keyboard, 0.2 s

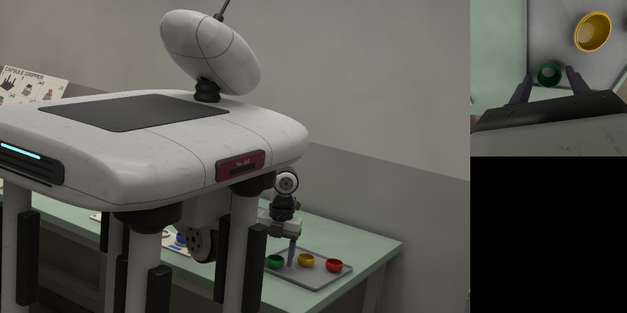R 181 720 1657, 0 100 0, 95 0 -30, 66. Base. Camera 1610, 3 26 97, 100 -10 0

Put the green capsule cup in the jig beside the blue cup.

> x23
